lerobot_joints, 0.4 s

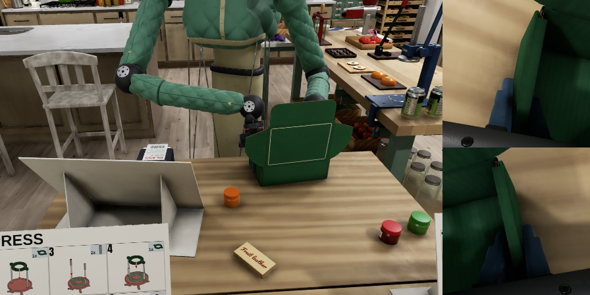R joints 48 1 -95 93 22 -74 66, 544 339 822, 39 26 -88, 54 -84 -2, 16. L joints -30 17 19 124 11 -74 28, 424 531 807, 38 25 -89, 54 -84 0, 9. Torso joints 873. Base. Camera 1483 616 1449, -80 -35 -49, -40 92 -2
{"right_j1.pos": 47.7, "right_j2.pos": 1.3, "right_j3.pos": -94.6, "right_j4.pos": 92.6, "right_j5.pos": 22.3, "right_j6.pos": -73.9, "right_j7.pos": 66.0, "right_grip.pos": 15, "left_j1.pos": -29.7, "left_j2.pos": 16.9, "left_j3.pos": 19.1, "left_j4.pos": 123.6, "left_j5.pos": 11.2, "left_j6.pos": -73.7, "left_j7.pos": 28.1, "left_grip.pos": 8, "t1.pos": 873.4, "forward.pos": 0.0, "left.pos": 0.0, "turn_left.pos": 0.0}

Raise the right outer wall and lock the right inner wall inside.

{"right_j1.pos": 47.6, "right_j2.pos": 1.4, "right_j3.pos": -94.5, "right_j4.pos": 92.9, "right_j5.pos": 22.1, "right_j6.pos": -74.0, "right_j7.pos": 66.1, "right_grip.pos": 9, "left_j1.pos": -30.2, "left_j2.pos": 16.9, "left_j3.pos": 19.2, "left_j4.pos": 123.9, "left_j5.pos": 11.1, "left_j6.pos": -72.4, "left_j7.pos": 27.7, "left_grip.pos": 4, "t1.pos": 873.3, "forward.pos": 0.0, "left.pos": 0.1, "turn_left.pos": 0.0}
